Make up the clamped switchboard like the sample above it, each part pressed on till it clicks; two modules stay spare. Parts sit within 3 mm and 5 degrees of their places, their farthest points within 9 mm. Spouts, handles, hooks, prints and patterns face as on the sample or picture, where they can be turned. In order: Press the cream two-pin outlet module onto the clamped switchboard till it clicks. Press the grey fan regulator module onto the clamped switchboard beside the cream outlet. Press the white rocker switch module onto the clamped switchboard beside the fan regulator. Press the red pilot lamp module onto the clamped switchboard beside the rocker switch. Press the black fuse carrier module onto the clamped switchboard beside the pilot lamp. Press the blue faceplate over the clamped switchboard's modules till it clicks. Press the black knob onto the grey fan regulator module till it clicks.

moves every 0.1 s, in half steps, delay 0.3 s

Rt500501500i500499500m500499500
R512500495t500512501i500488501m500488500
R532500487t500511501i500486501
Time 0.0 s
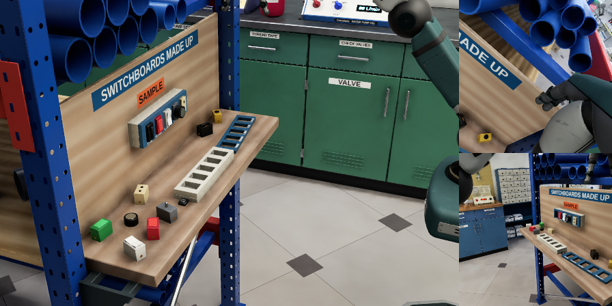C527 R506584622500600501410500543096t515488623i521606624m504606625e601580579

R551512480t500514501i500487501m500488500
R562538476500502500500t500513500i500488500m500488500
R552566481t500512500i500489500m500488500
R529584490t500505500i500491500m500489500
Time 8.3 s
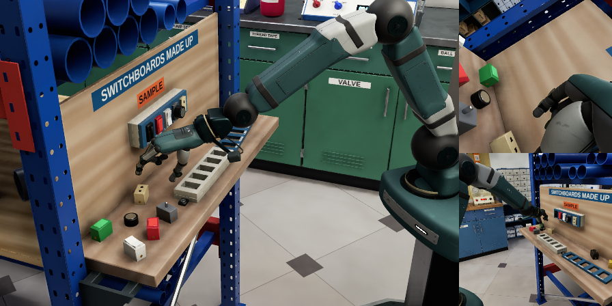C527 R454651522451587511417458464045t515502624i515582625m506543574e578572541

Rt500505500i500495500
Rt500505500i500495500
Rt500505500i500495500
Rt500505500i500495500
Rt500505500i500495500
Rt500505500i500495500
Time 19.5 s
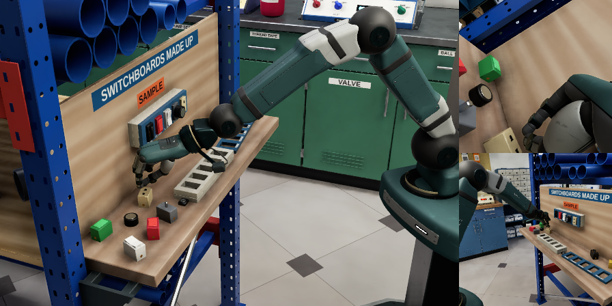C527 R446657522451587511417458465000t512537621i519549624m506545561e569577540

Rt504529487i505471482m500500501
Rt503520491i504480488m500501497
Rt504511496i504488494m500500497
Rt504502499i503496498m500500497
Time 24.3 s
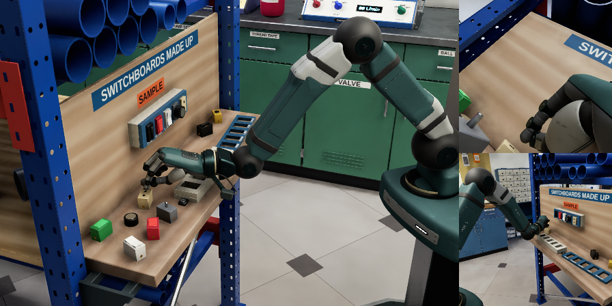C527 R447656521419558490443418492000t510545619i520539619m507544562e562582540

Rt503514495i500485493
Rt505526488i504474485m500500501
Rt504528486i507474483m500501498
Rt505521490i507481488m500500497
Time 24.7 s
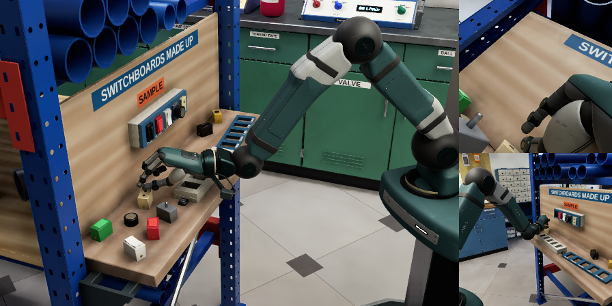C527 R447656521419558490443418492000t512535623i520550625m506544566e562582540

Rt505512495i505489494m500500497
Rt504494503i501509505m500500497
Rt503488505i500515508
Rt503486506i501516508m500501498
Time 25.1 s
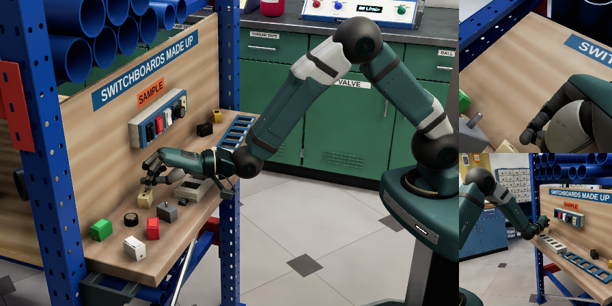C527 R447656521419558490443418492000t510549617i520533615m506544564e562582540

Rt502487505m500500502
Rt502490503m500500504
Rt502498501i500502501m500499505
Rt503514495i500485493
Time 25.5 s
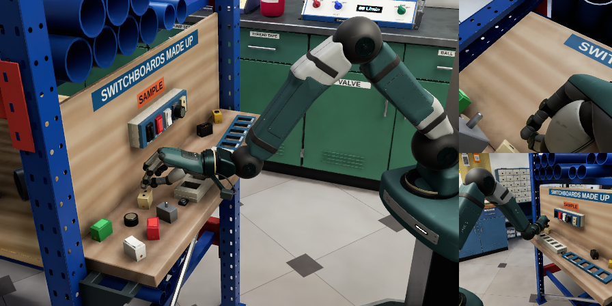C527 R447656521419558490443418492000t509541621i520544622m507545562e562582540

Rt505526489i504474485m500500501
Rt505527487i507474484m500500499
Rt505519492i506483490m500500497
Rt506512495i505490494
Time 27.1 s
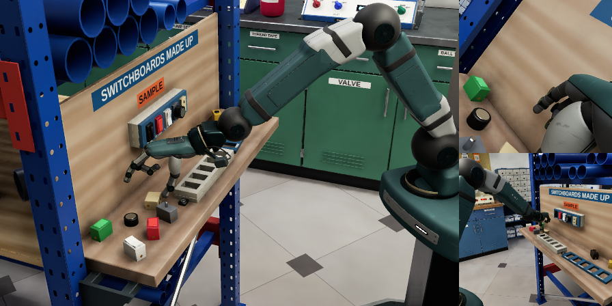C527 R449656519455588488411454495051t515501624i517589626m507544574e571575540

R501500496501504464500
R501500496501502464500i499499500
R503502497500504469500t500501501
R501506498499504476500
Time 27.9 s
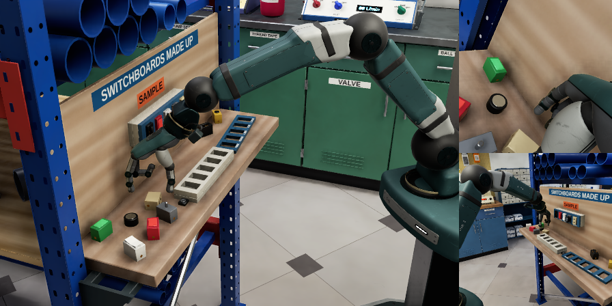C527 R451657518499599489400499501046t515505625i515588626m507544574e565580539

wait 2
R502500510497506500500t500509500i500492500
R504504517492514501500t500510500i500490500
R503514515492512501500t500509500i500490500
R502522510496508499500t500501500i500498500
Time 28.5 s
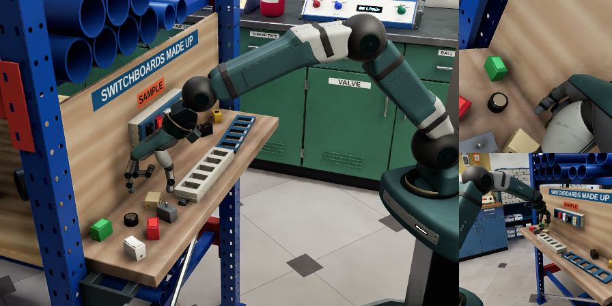C527 R451657518500599489400500501045t515505625i515588626m507544574e564580539

R500518506t501514498i501486498m500500498
R500508503t500502500i500498500m500499500
Rt500502499i500496499
Rt500496500i500505500m500500501
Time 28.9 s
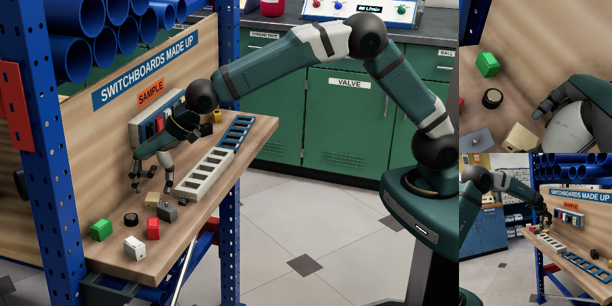C527 R452660520499599484400500508031t515515625i515578626m507544574e565580540

Rt500504500i500495500
R500508500t500504500i500496500
R498518499t500505500
R498524499t500504500i500496500
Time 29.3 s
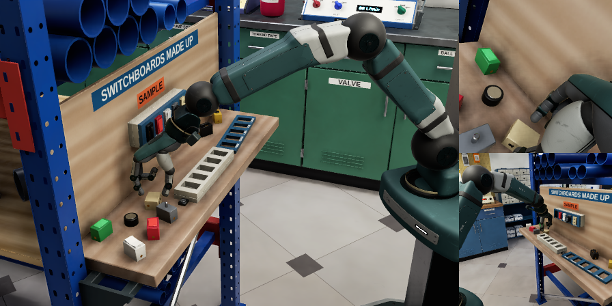C527 R452661520499599484400500509024t515519624i515573625m507543574e564580540

R500522500t500504500i500496500
R502514501
Rt500499500i500499500
R500504500t500502499i500497499m500500498
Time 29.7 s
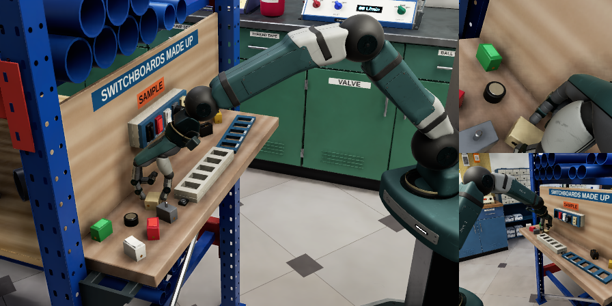C527 R452664520499599484400501509018t515523624i515569625m507544574e563581540

R500504500499502502500m500500497
R500504503494508500500t500504499i500497499m500500497
R500506506489516501500i500497500m500500497
R501506508483522501500t500503500m500500497
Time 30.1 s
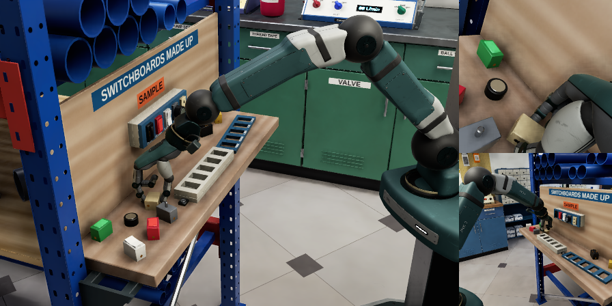C527 R452665520499599484400500509016t515524624i515567625m507544574e563581540

R499506510481526505500
R498506512478528505500
R500506513476528506500
R501506511478526508500
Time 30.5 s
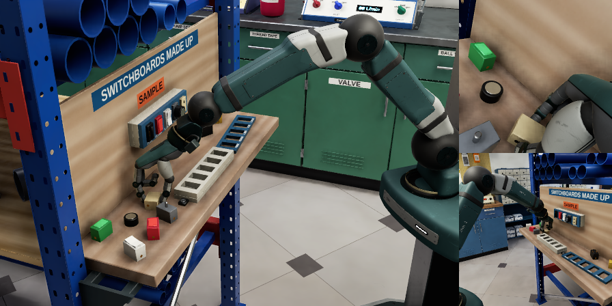C527 R452666521495597477402500519015t515525624i515567625m507544570e564581540

R501506511477526509500
R501508511475526511500
R502508510477524512500
R504508508476522513500
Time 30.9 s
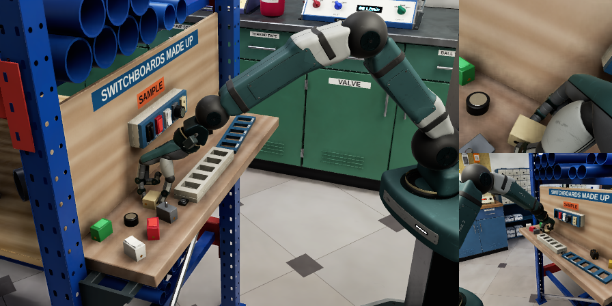C527 R451666522485592463407500538015t515524624i515566625m507544569e566579541

R504508508476520516500
R502506507478518513500
R502506507483514511500
R500506506489508507500
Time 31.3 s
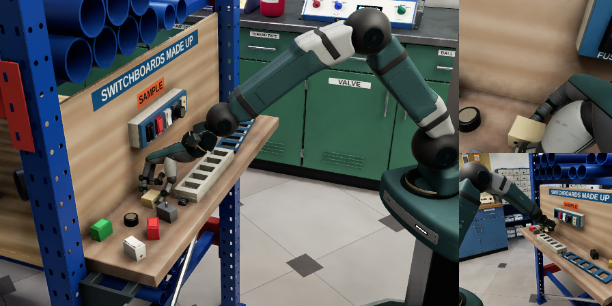C527 R451666523470582452415500553015t516524624i515566625m507544569e567578542

hold
hold
R499502502500500500500t499503500i500498500
R499500502t500501500i500499500
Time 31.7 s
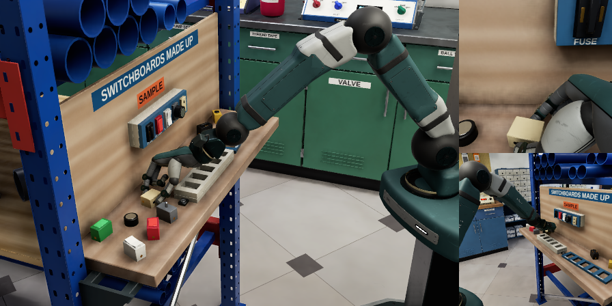C527 R451666524458573446421500561016t516524624i515566625m507544569e568578543

Rt500499500i500501500
R502498501t500497500i500504500
R514486496t500495500i500506500
R526470491502496501500t500489500i500513500m500500502
R529466488510490501500t500492500m500500504
R522470487519484503500m500500504
R512478489526480503500m500500503
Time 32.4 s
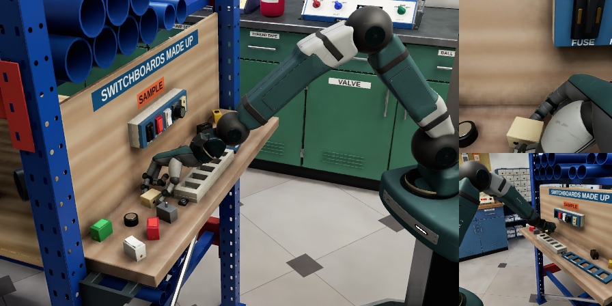C527 R452665524458573446421500561020t516521624i515570625m507544569e569577543

R505486494529478503500
R500490494529478503500
R498494496529478503500
R498494496529478503500m499500501
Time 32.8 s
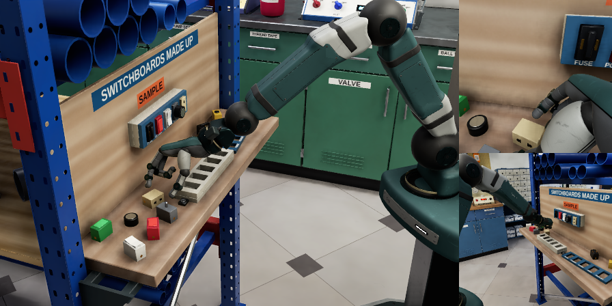C527 R457659522462578451415492552033t516514624i515581625m507544573e575573542

R498496496529478503500
R498496496529478503500
R497498495527478505500
R495498496527478505500
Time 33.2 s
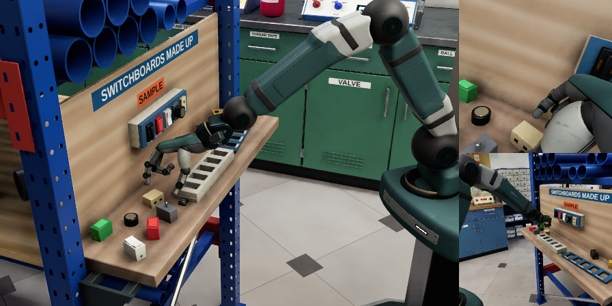C527 R457658522467587463408480535034t516513624i515581625m506544574e576573542

R497498497529478503500
R497498497529478503500
R498498496527478505500
R497500495527478505500
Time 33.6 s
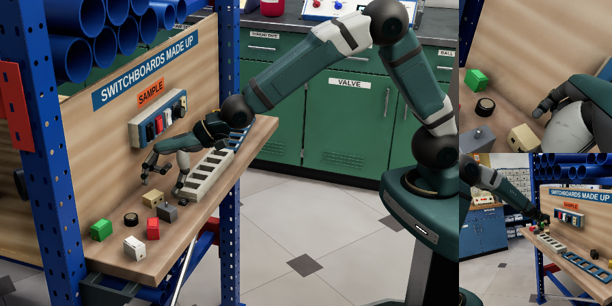C527 R456658521469592477405472514034t516513624i515581625m506544574e575573542

R495500496527478505500
R497500497529478503500
R497498497530478504500
R497498497529478506500
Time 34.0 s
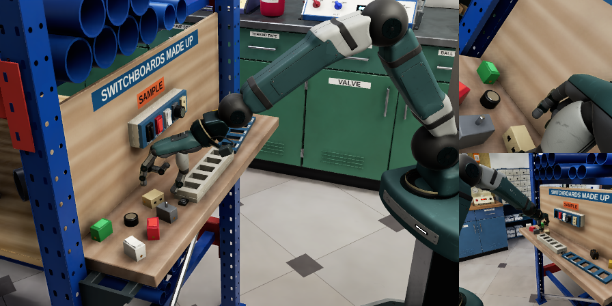C527 R456657521469595492405468493034t516513624i515581625m506544574e575573541

R497500497527478505500
R497502497527480505500
R497502497527478505500
R497502497529478506500
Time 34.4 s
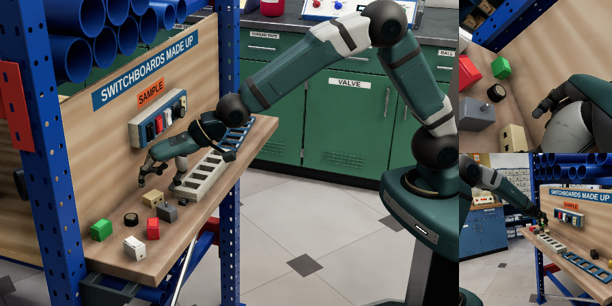C527 R455657521466594508410469470034t516513624i515581625m506544574e574574540

R497502497529478506500
R497502497527478505500
R497500497527480505500
R497502497529478506500
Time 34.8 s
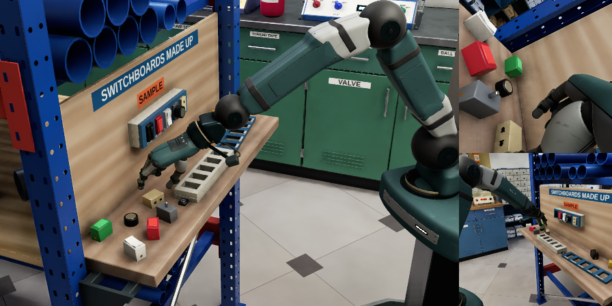C527 R454657522460589521417474450034t516513624i515581625m506544574e574574540

R498502499529478506500
R498502499529480506500
R498502499527480505500
R498502499526482503500
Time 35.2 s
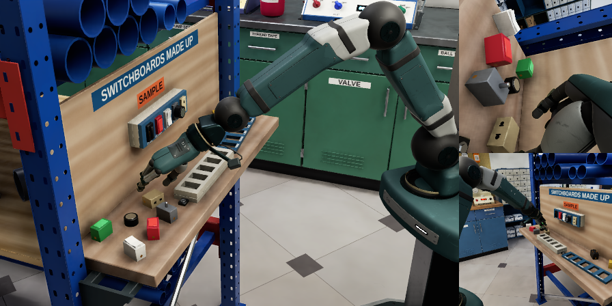C527 R453657521452581533427484433034t516513624i515581625m506544574e573574539

R497502500522484505500
R498500499513490503500
R500500500
hold
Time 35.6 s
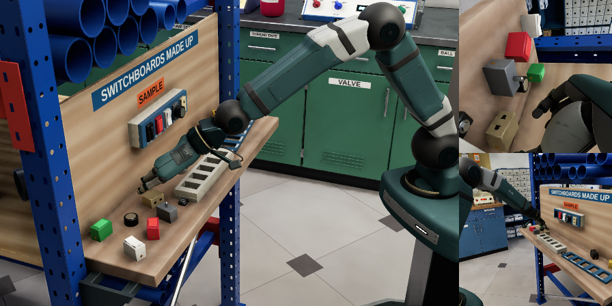C527 R452658521444572541439496421034t516513624i515581625m506544574e573575539

hold
R500490500493506499500t500504500i500495500
R502482501486510498500i500496500m501500499
R502484504480516496500i500496500m501500500
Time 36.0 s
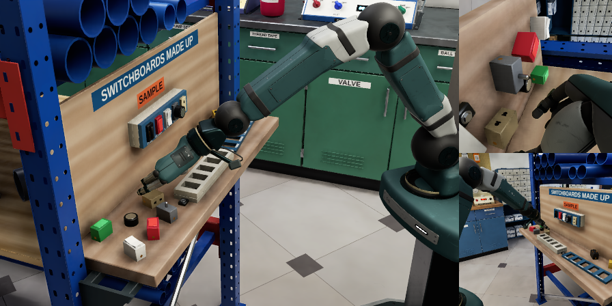C527 R452658522441569542442500418034t516513624i515581625m506544574e573575538

R502492504474520494500t500504500i500497500m500500499
R502496504471522494500t499500500i500499500m500500501
R503496505470522496500t499500500
R503496505470522496500
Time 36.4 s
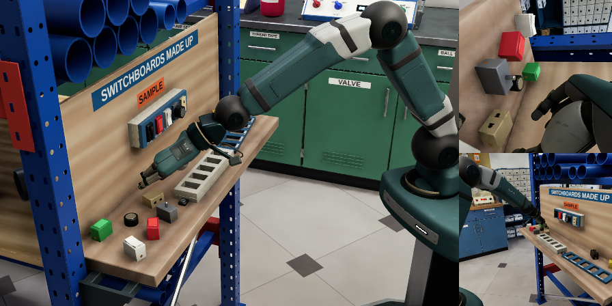C527 R452655522446575539435492424028t516517624i515576626m507544574e574574539

R502496504470522496500
R503496505473522495500
R503498505473522495500
R503498505471522497500
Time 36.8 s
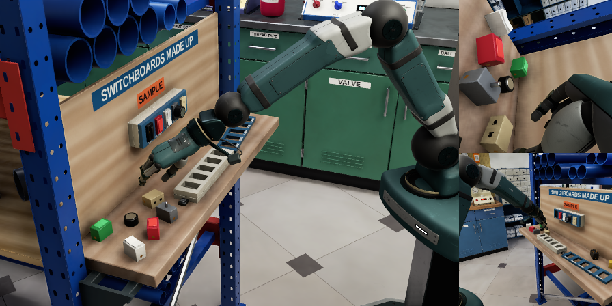C527 R453655522455584529423480439027t515517625i515576626m506544575e575574540

R503500505471522497500
R503500505471522497500
R502500507470522496500
R502498507470522496500
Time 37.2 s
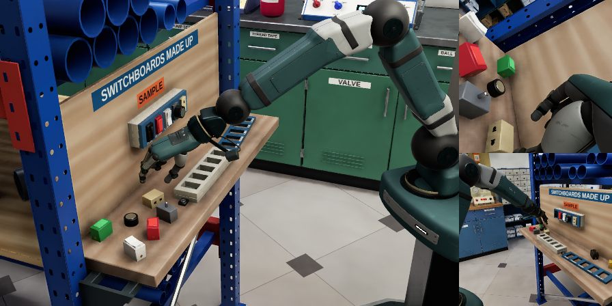C527 R454654523461590517414471458027t515517625i515576626m506544575e575573541

R505498507471522497500
R505500507471520497500
R505500507471522497500
R505500507471522497500
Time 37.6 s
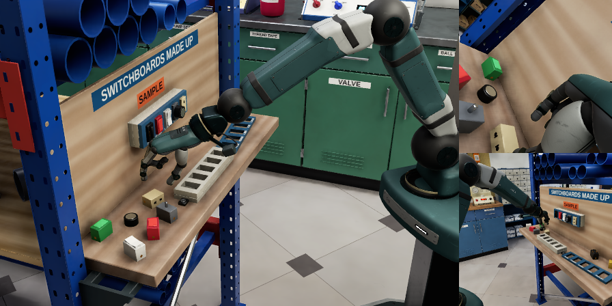C527 R455654524465594503408467480027t515517625i515576626m506544575e576573541

R505500507471522497500
R503500505471522497500
R502502507471522497500
R505502507471522497500
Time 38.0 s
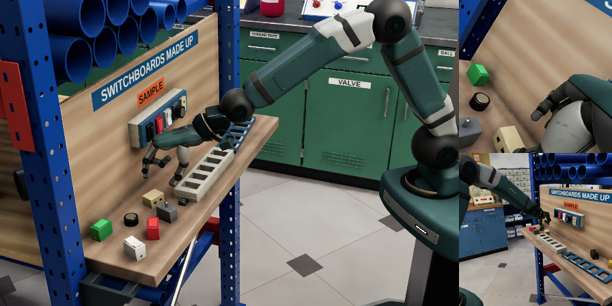C527 R456654524467594487406467502027t515517625i515576626m506544575e577572542

R505502507471522497500
R505502507471522497500
R505504507471522497500
R505502507470520498500
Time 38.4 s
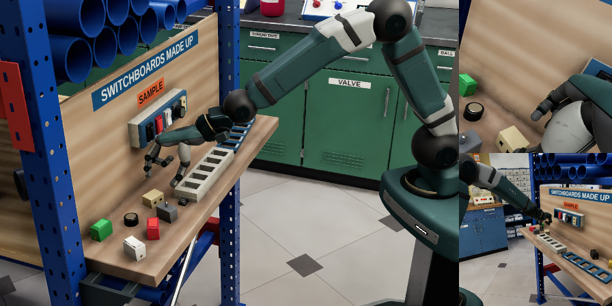C527 R457654525466590472407472524027t515517625i515576626m506544575e578572543

R503502505470520498500
R502504507470522498500
R504506508471522497500
R502506507471520497500
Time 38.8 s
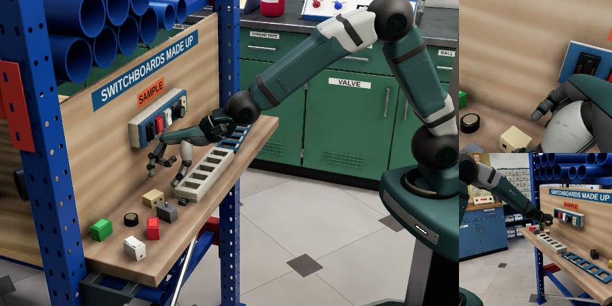C527 R458655526462583459412481544027t515517625i515576626m506544575e578571543

R499508507473520498500
R492516509478516498500
R487520510487510500500
R488514505494506500500
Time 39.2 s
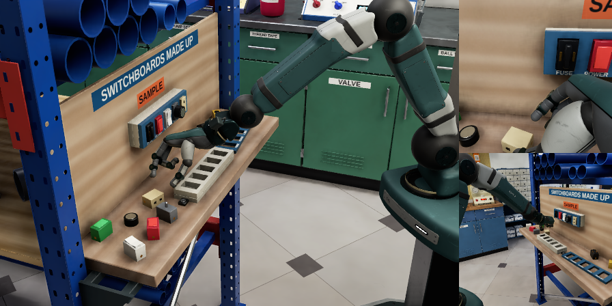C527 R458655526456573448420494559027t515517625i515576626m506544575e578571544

hold
R499500502500500500500
hold
hold
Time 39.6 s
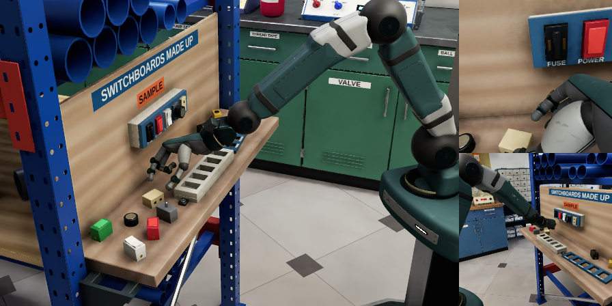C527 R456658528453569445424500565027t515517625i515576626m506544575e575573544

hold
R493514489500498500500t500505500i500495500
R485528480500496500500
R483536480t500505500i500495500
R487536484500498500500t500505500i500495500
R492522491500498500500t500504500i500495500
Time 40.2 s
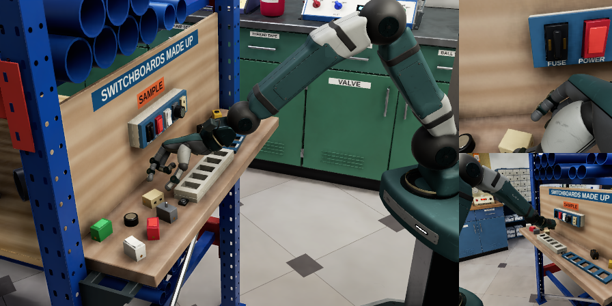C527 R455659527453569445424500565026t515518625i515575626m506544575e574574544

Rt500505500i500495500
R500500500t500502500i500494500
Rt500503499i500496499m500500499
R500502500503498497500t500504499m500500497
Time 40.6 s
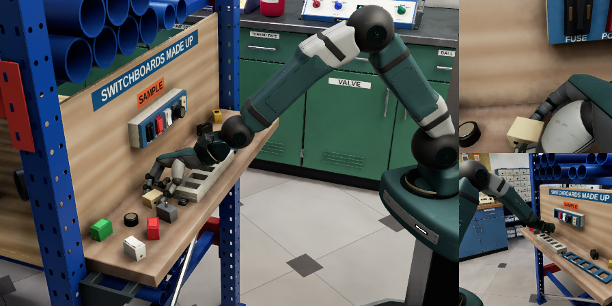C527 R452666524454569444422500563017t515524625i516568626m506544575e569577543

R500502500508496494500
R498502499509494492500m500500497
R498502499508494494500m500500497
R500502500505496497500
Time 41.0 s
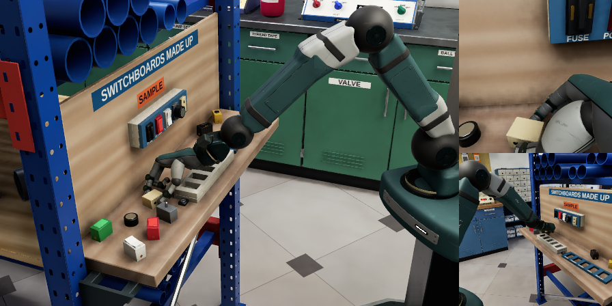C527 R452666524455570444422500563015t515525625i515566626m506544574e569577542

hold
R500502500
hold
hold
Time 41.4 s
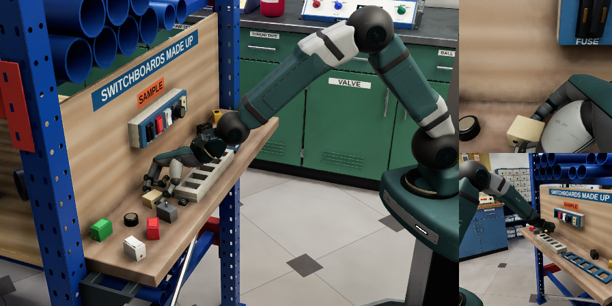C527 R452666524460575447420500560015t516525625i515567625m507544570e569577542

R500502500495504503500m500500499
R501502498491506508500
hold
R498502499496502502500
hold
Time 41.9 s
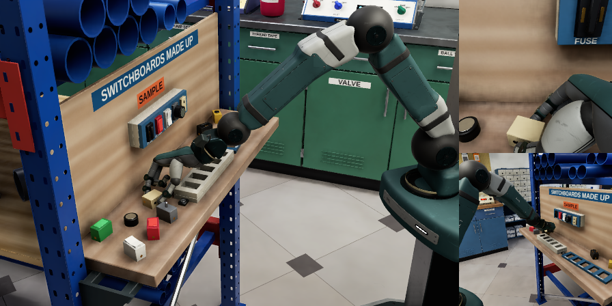C527 R452666524458573446421500561015t516525625i515567625m507544569e569577542

R500502500500500500500
hold
hold
hold
hold
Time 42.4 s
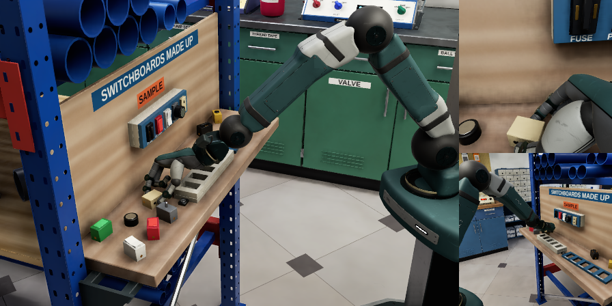C527 R452666523456571445422500562015t515525624i515567625m507544569e568577542

R498502499505496497500
R498502499509494492500
R498504499508494494500
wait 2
R500502500495504503500
